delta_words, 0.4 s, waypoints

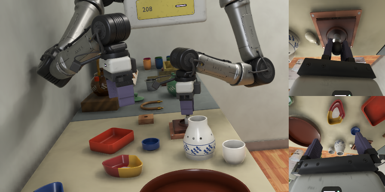R -83 215 824, 2 100 -1, -34 1 94, 94. L 112 347 1070, 0 100 0, 25 0 97, 26. Base. Camera 424, -3 26 97, 99 10 0

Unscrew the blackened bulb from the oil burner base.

R right 0 L left 1 ccw 26 close 3 B500500500
